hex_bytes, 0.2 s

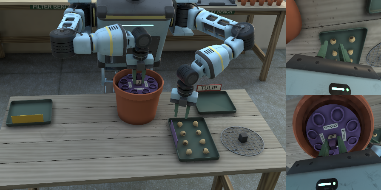R 26 834 1295, 0 100 1, 99 0 15, 26. L 222 955 1217, -1 100 0, 98 1 -22, 35. Base. Camera 1780, 3 58 82, 100 -5 0

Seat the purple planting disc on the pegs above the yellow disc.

7FB8018AB800800800DB0800800800800800800AE1800800800
